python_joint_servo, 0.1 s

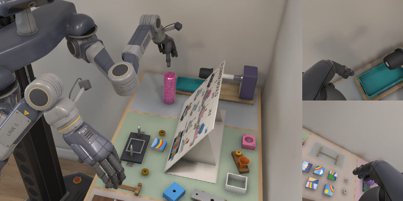R joints 52 94 -42 88 70 -106 27, 514 -295 347, 0 0 -100, 100 0 0, 96, tips 15 -12 123, 21 106 124, 4 106 125, -13 107 122, -28 104 102. L joints -22 91 73 117 -88 -73 11, 358 466 196, 30 -6 -95, 19 -97 12, 96, tips 15 10 124, 23 -100 126, 6 -104 125, -10 -40 66, -21 -39 60. Torso joints 560. Base. Camera 874 -720 1001, -36 69 -63, 89 47 0
right.servo_j([0.904, 1.634, -0.736, 1.543, 1.222, -1.855, 0.466])
right.gripper.move(0.096)
right.move_thumb(0.015, -0.012, 0.123)
right.move_index(0.021, 0.106, 0.124)
right.move_middle(0.004, 0.106, 0.125)
right.move_ring(-0.013, 0.107, 0.122)
right.move_little(-0.028, 0.104, 0.102)
left.servo_j([-0.390, 1.590, 1.272, 2.043, -1.534, -1.274, 0.199])
left.gripper.move(0.096)
left.move_thumb(0.015, 0.010, 0.124)
left.move_index(0.023, -0.100, 0.126)
left.move_middle(0.006, -0.104, 0.125)
left.move_ring(-0.010, -0.040, 0.066)
left.move_little(-0.021, -0.039, 0.060)
torso.move(0.560)
base.move(0.000, 0.000, 0.000)

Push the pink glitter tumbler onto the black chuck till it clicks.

left.servo_j([-0.511, 1.541, 1.190, 1.976, -1.735, -1.339, 0.322])
left.move_thumb(0.015, 0.009, 0.124)
left.move_index(0.024, -0.103, 0.125)
left.move_middle(0.006, -0.104, 0.126)
